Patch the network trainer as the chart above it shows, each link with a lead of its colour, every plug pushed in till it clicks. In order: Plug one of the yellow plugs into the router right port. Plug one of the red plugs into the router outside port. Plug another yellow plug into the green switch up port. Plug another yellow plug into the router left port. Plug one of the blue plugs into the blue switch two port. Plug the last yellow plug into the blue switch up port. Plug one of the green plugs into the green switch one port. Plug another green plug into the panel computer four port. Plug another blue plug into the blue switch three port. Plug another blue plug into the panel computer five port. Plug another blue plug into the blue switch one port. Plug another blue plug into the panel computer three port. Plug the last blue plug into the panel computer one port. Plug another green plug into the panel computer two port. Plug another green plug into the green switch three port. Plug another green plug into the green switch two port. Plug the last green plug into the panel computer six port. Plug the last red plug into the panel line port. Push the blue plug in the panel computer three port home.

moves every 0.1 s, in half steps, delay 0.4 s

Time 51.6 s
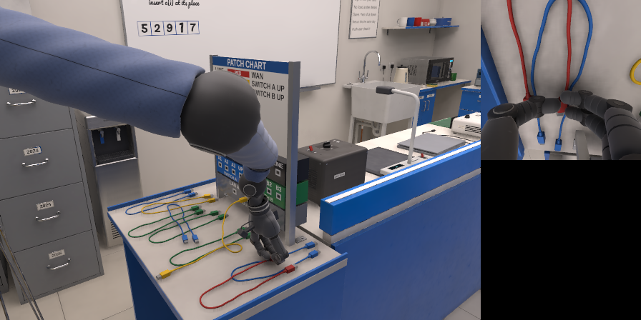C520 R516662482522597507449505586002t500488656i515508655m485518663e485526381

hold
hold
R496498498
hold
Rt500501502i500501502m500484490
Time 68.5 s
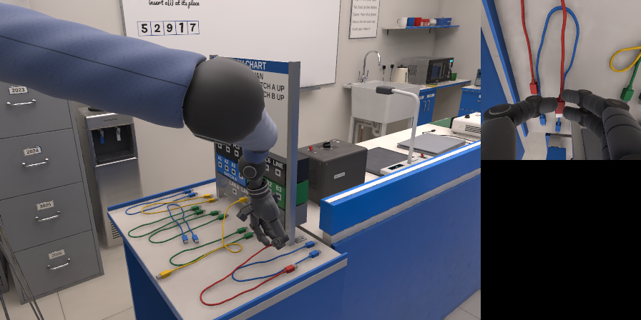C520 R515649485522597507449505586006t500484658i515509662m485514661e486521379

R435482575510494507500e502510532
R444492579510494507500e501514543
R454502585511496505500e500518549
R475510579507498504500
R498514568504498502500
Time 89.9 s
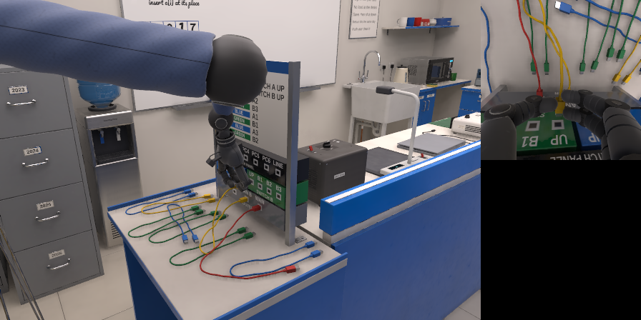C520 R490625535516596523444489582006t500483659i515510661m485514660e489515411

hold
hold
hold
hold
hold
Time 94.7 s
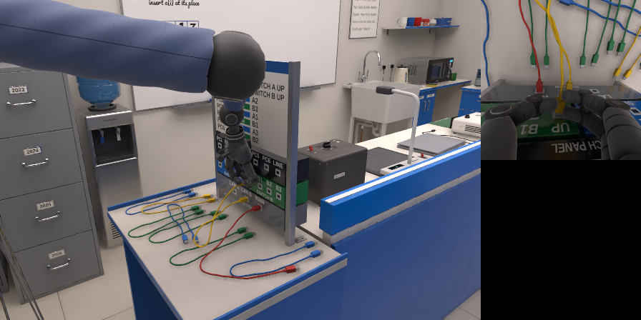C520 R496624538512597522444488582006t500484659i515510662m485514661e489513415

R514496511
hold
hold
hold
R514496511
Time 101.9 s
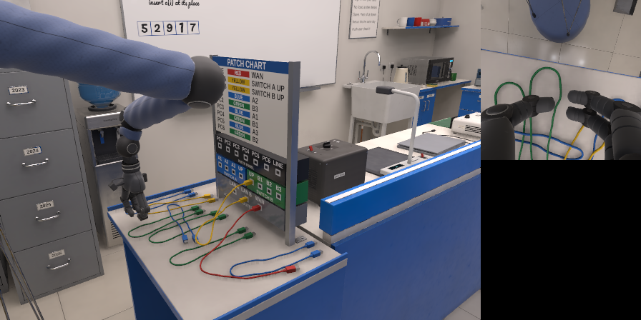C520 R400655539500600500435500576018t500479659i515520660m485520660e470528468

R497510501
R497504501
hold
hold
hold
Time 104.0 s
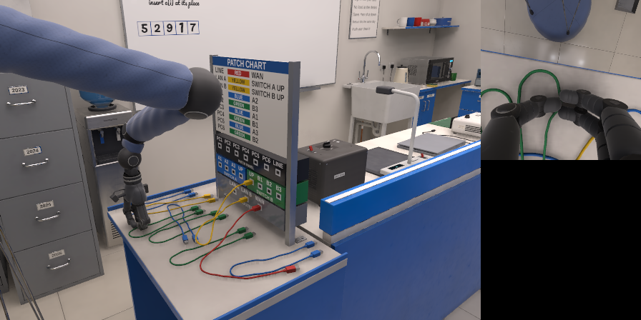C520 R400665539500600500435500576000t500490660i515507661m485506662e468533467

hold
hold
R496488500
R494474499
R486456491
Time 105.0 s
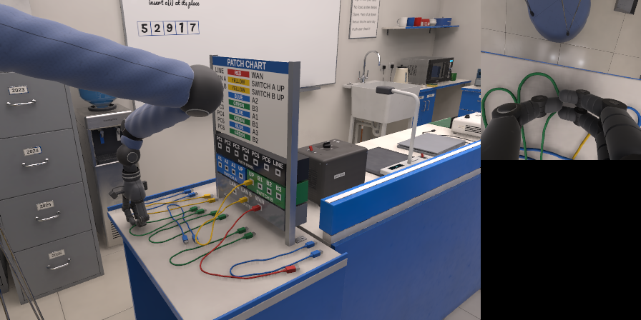C520 R399660538500600500435500576000t500491660i515506661m485506661e469531467

R500470413498470499500e534430472
R512476412497466501500e535450450
R522482413497462501500
R530486417497460501500
R534490421498460499500e535498406
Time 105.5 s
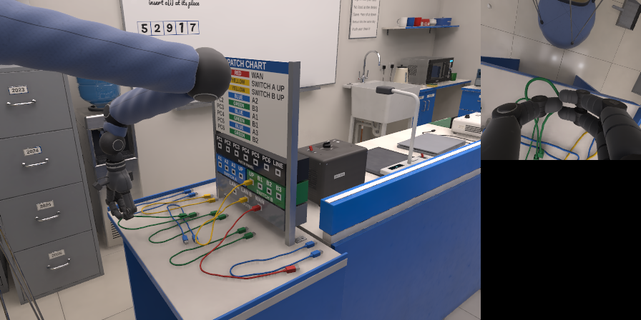C520 R393646522500600501427500568000t500491660i515506661m485506661e474520463

R539492425498460499500
R542494427498458499500
R544494428498458499500
R547496432498458499500
R550498433498458499500e523476393
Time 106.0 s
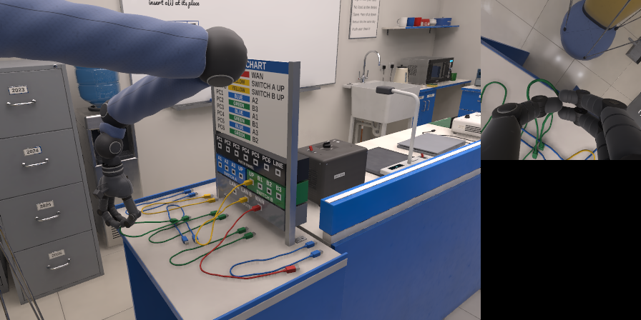C520 R400641499500600501408500538000t500491660i515506661m485506661e483512446

R554500435498458499500e517476393
R556500436500460500500e510476389
R556504436500460500500e506478387
R559506438500462500500e502478387
R564506438498464499500
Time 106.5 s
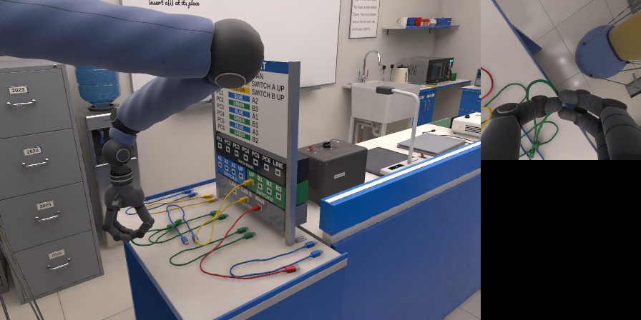C520 R413640480500600500400500500000t500491660i515506661m485506661e490508420

R563512439498466499500e490498384
R566520443498468499500e484514379
R567530446500472500500e474530380
R559546456501482498500e476534404
R548562466501490498500
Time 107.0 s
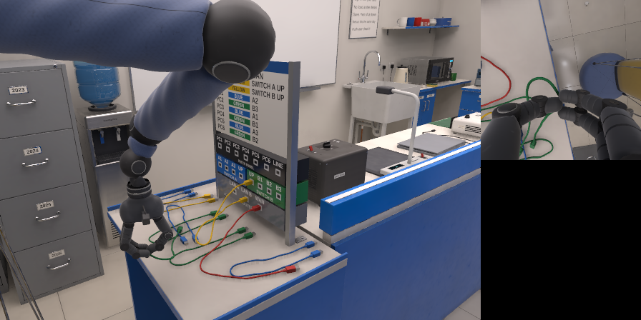C520 R430642463500600500407500464000t500491660i515506661m485506661e491502392

R529562481
R512556495
R502542501
R500526500
R496510498
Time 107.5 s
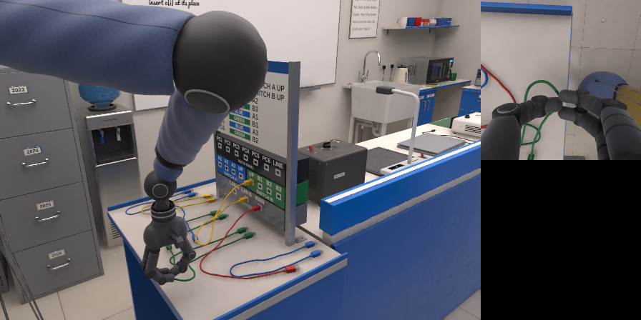C520 R446653449500600500416500445000t500491660i515506661m485506661e486508367

hold
hold
R497498501
hold
hold
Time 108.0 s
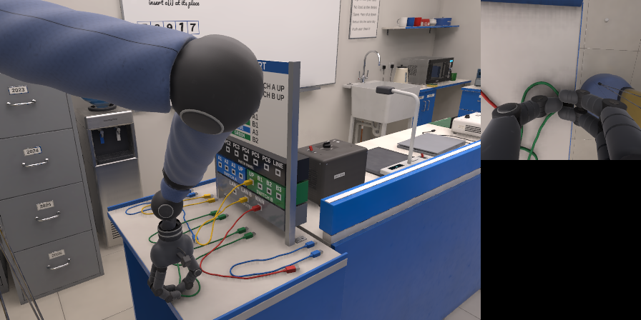C520 R449664449500600500416500445000t500491660i515506661m485506661e485514367

hold
R497498501
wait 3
Rt500510492i500492494m500491494
Rt500499496i500503498m500502497
Rt500487499i500515499m500515499
Rt500482501i500519500m500519500
Rt500484502i500516501m500517501
Rt500492501m500508501
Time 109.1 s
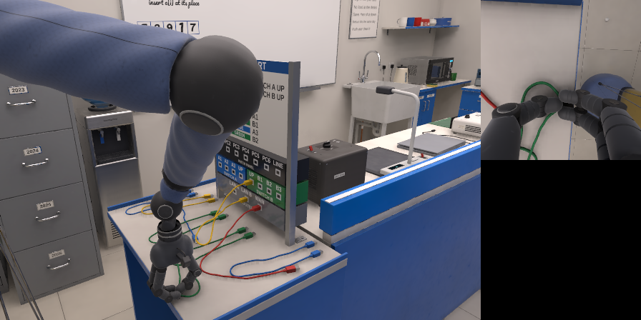C520 R448664449500600500416500445000t500491659i515506660m485506661e485514367

Rt500498499m500503500
hold
hold
hold
hold
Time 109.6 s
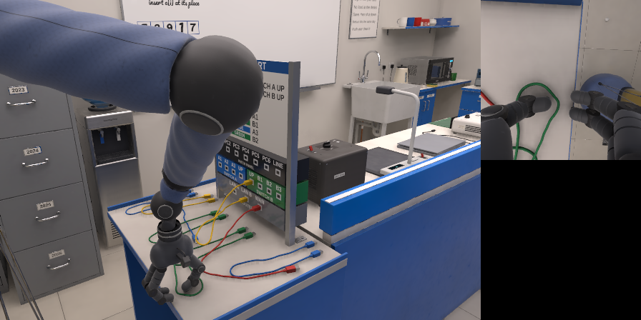C520 R448664449500600500416500445030t500473659i515525660m485525660e485514367

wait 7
R497496501
R497492501
R497486501
R497476501
R497470501e502480492
R497466501
R497468501
R499476502
R497486501
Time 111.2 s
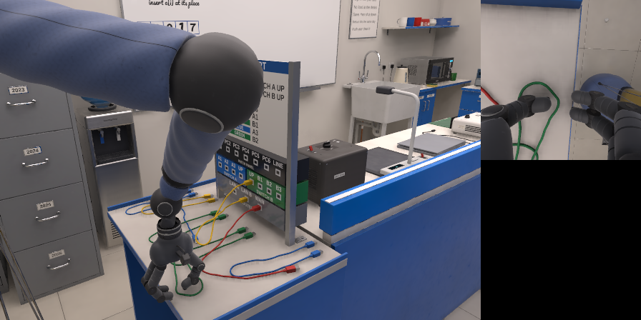C520 R448661449500600500416500445030t500473658i515526660m485526660e485513367

hold
hold
hold
R497484512t500506500i500495500m500495500
R497470525500502500500
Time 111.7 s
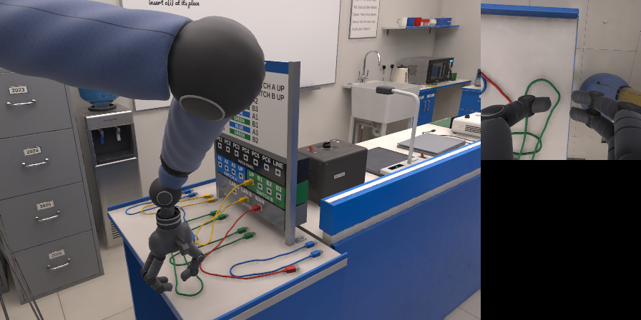C520 R449655449500600500416500445030t500473658i515526660m485526660e485509365

R498460546500506500500i500495500m500495500
R497458565500510500500t500501499i500499499m500499499
R497462583498516499500t500505498i500496498m500496498e520486579
R495472598498522499500t500499500i500499500m500499500e519492598
R496486605500524500500t500503499i500495499m500495499e513502602
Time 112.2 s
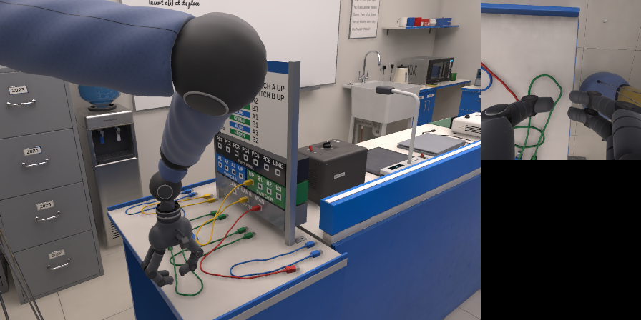C520 R448651452500600500416500446021t500478658i515522660m485522660e486508367

R495498602500522500500t500500501i500500501m500500501
R495512589500518500500t500499501i500501501m500501501
R494522573500514500500
R497528547500508500500
R498528528503504499500
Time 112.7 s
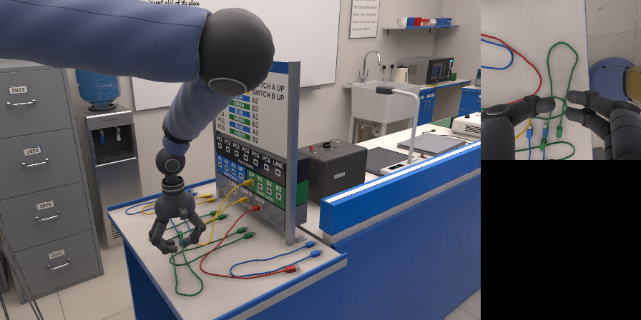C520 R448645476500600500408500462014t500481657i515517659m485517659e490506390

R498520513503502499500
R497510505
R496504500
hold
hold
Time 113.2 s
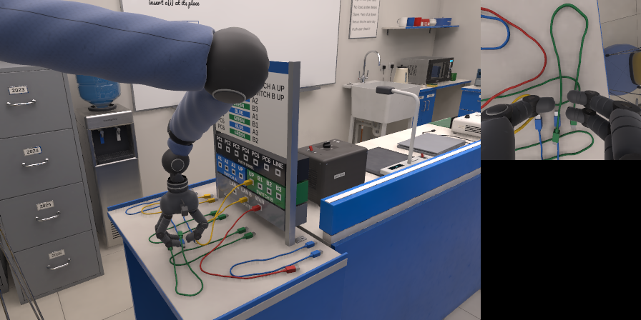C520 R448652491500600500404500471017t500479658i515519660m485519660e490512406

hold
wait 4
R496508498500498500500
R496520498500494500500
R496532498500492500500
R497538501501490498500e496518509
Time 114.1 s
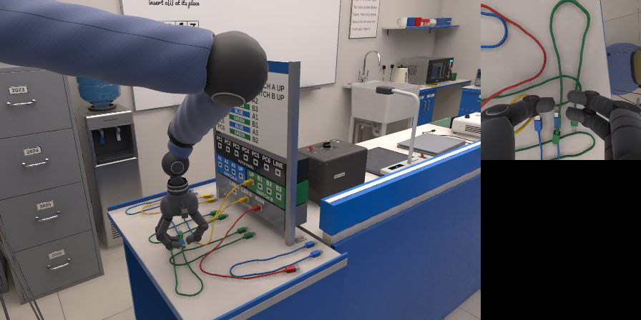C520 R448653491500600500404500471017t500479658i515519660m485519660e490513407

R496536500
R496528500
R497518501
R498508499
R498502499
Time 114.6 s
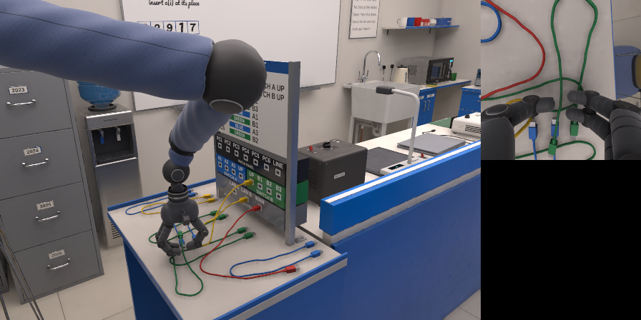C520 R447660491500600500406500465017t500479658i515519660m485519660e489517408

hold
hold
Ri500501501m500501501
Rt500505501i500496501m500496501
hold
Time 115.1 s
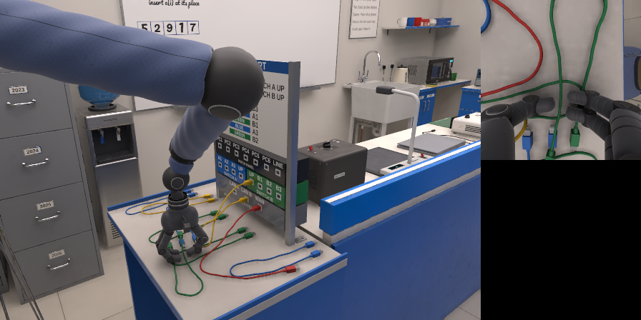C520 R447664490500600500406500465017t500479658i515519660m485519659e488520409

Ri500495500m500495500
Rt500504500i500494500m500501500
Rt500504500i500494500
Ri500495499
Rt500504500i500494500
Rt500504500i500494500
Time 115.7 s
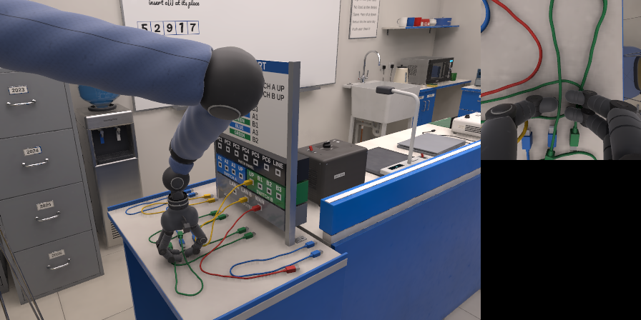C520 R447664490500600500407500464009t500484659i515515660m485517660e488520408

Rt500504500
Rt500505499i500498499
Rt500505499
R497502501t500501498i500497498
Rt500504496i500493496m500497499
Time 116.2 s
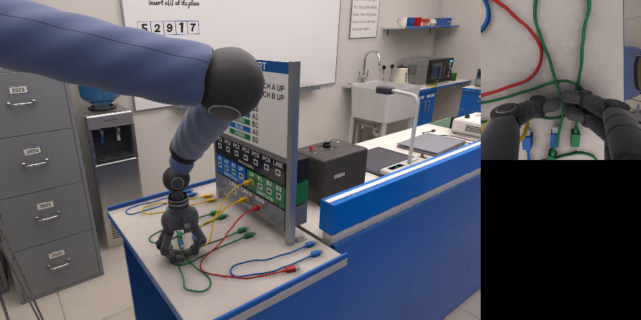C520 R447664490500600500406500465002t500489660i515509662m485518659e488520408

R497500501t500509493i500489494m500493497
Rt500512491i500487493m500491496
Rt500511492m500492497
hold
R498502499
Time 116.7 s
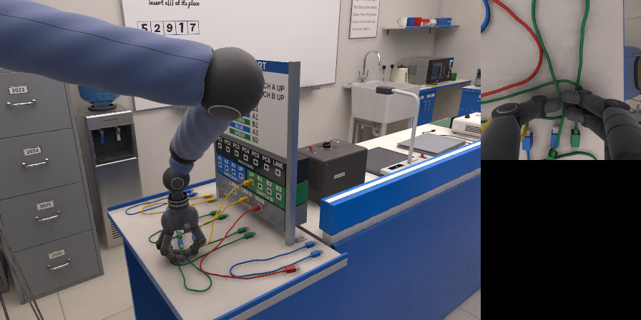C520 R447664490500600500407500465000t500491659i515509661m485517659e488520408

Rm500496499
hold
hold
R498488499
R498476499
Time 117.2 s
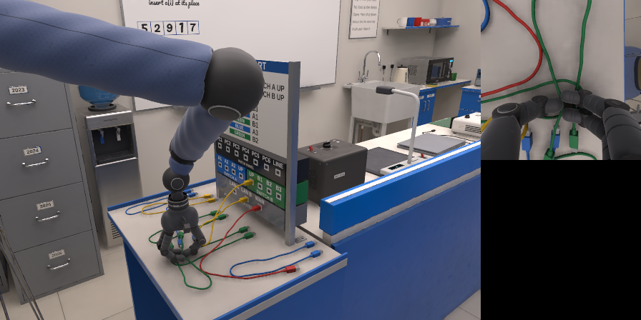C520 R447665490500600500407500464000t500492658i515509660m485513657e488520409

R495458496498496499500t500511493
R492444489498490499500
R485436472500480500500
R478440454500472500500m500496498
R475462441498466499500e506468456
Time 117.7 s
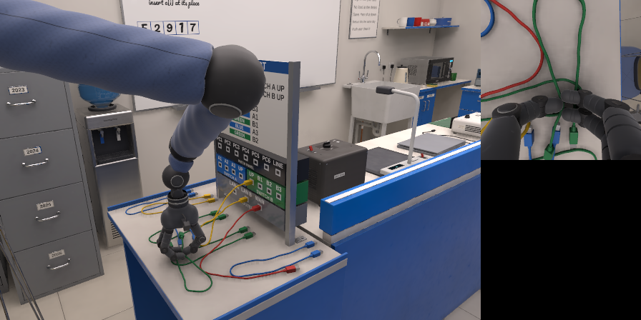C520 R447662490500600500407500464000t500492658i515509660m485512657e489519408

R472490435498464499500e501484456
R473522440498466499500e498508459
R478548449497470501500e494528466
R485558466497480501500e494534481
R493550483500490500500e494528490
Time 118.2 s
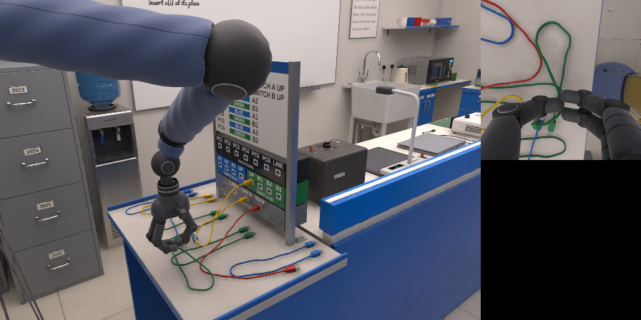C520 R443649479501600500418501443000t500492658i515509660m485512657e490509400

R495538493
R496524498
R496510500
hold
hold
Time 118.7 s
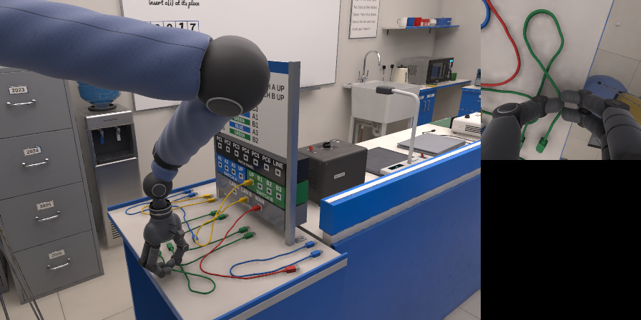C520 R439661469500600499430500429000t500492658i515509660m485512657e489515394

hold
hold
R499496502
hold
hold
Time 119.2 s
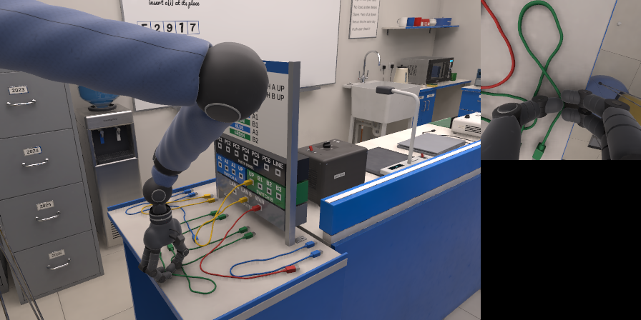C520 R439664469501600499430500429000t500492658i515509660m485512657e489517394

R497498501
hold
hold
hold
Rt500509494i500490495m500498499
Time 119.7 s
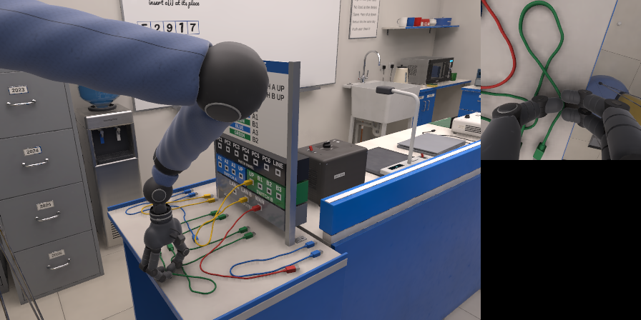C520 R439664469501600500430500429000t500492658i515509660m485512657e489517394

Rt500498498i500500498m500504501
Rt500485499i500512499m500511502
Rt500481501i500516500m500513503
Rt500484502i500516501m500510502
Rt500493501i500508501
Ri500503500m500502500
hold
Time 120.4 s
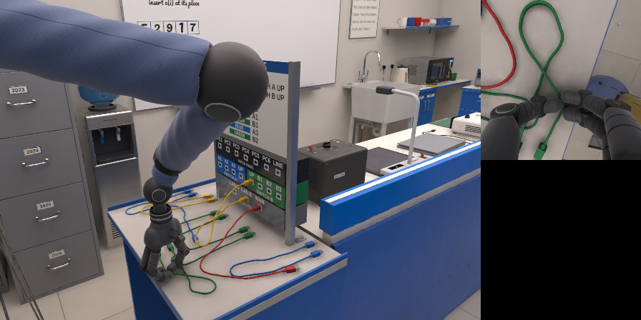C520 R439664470501600500430500429003t500488657i515511659m485516658e489517394

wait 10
R497496501
R497494501
R497486501
R497476501
R498470499
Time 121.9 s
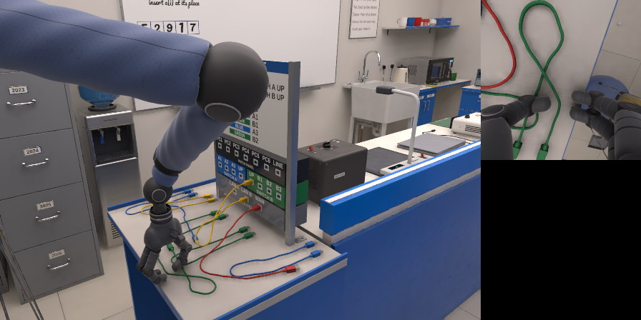C520 R439664470501600499430500429030t500473659i515526660m485526660e489517394

R496466498
R498470499
R497476501
R497486501
hold
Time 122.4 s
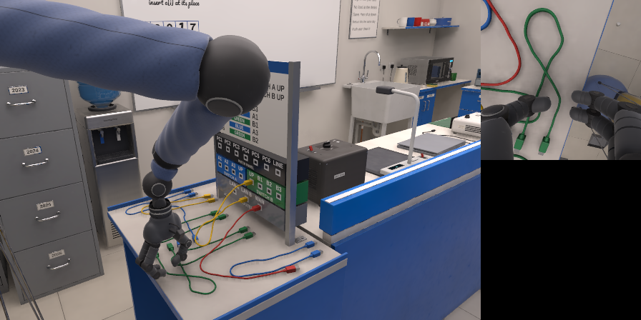C520 R439659469501600500430500429030t500473659i515526660m485526660e489515393

hold
R498488517t500503500i500497500m500497500
R499476535t500504498i500498499m500498499
R494462553501506498500t500503500i500497500m500497500e505480545
R486454565501514498500t500503499i500498499m500498499e505478558
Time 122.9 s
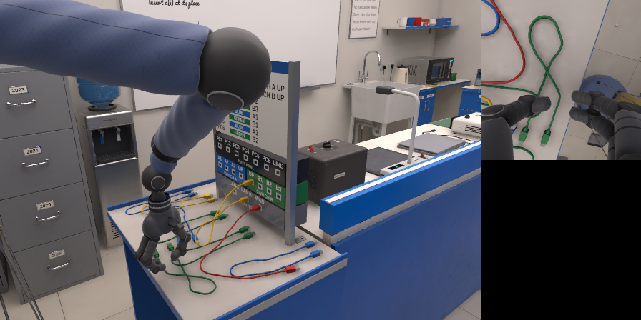C520 R439655469501600500430500429030t500473659i515526660m485526660e490512393

R474446576502522496500t500506498i500495498m500495498e502482572
R463442584502530496500t500499500i500499500m500499500e499486584
R459442589504538495500i500501501m500501501e496482591
R457448588504542495500
R464458592504544495500t500499501
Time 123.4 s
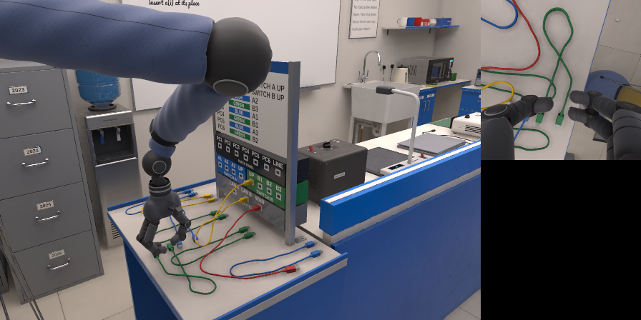C520 R438647482501600500425501434022t500477658i515523659m485522659e491508402

R477468598506546496500
R493480601507548495500
R506488601509550495500
R515496601509550495500e483506563
R523502598509550495500
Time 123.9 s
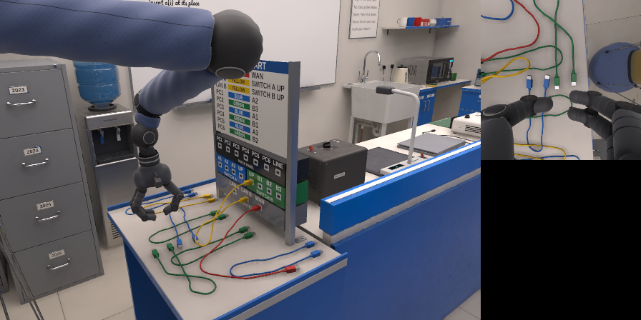C520 R428634506506600503406506465024t500476658i515522660m485522660e489505427

R529506596511550496500
R534510594511550496500
R537514594512548497500
R538514594513546495500e479522543
R541518594513544495500
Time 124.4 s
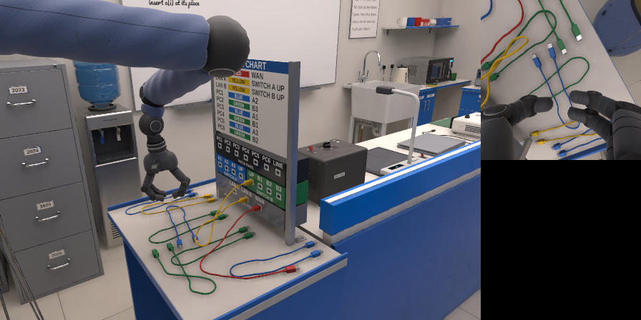C520 R433633533511599505401510512024t500476659i515523660m485522660e484506448

R543520594512542497500
R546524593510538498500
R547526592511534496500
R540528582510526498500e468524547
R534526568508518497500e469524541
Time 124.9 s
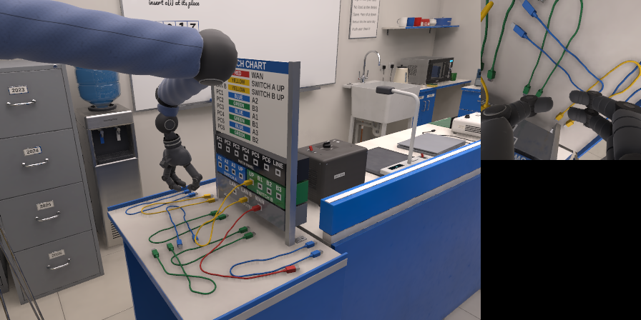C520 R444638559516598509416509554024t500476659i515523660m485522660e477513461

R527524549505510498500e474524530
R516524532e480520523
R510518516
R503510508
R499504502
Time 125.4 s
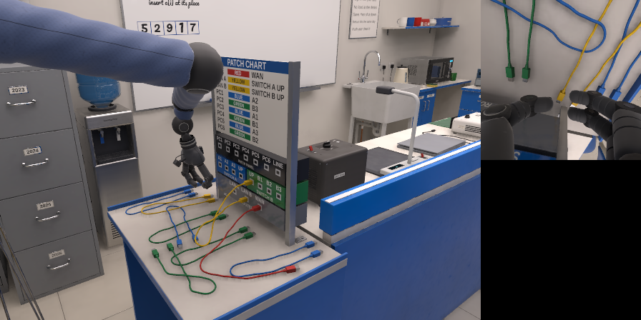C520 R455645580519598510433505574024t500476659i515523660m485522660e468520474

hold
hold
hold
hold
hold
